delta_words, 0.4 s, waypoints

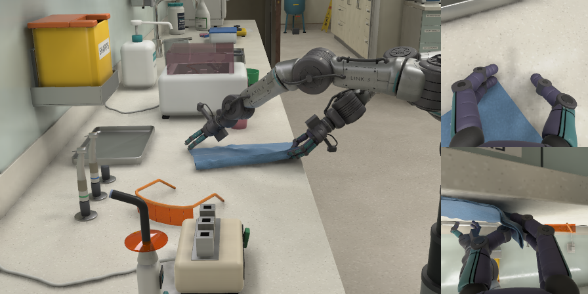R 160 453 1229, -79 59 -16, 27 9 -96, 0, tips 0 0 92, 8 1 96, -8 2 97. L -78 459 1345, -66 64 40, 52 0 85, 35, tips 0 23 96, 8 -22 97, -8 -24 97. Camera 474, -1 33 94, 100 2 0

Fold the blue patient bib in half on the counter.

R right 3 near 13 tipnear 3 tipleft 1 open 43t500474503i500525500m500524499 L down 3 near 1 tipaway 0 open 3i500500500m500494501
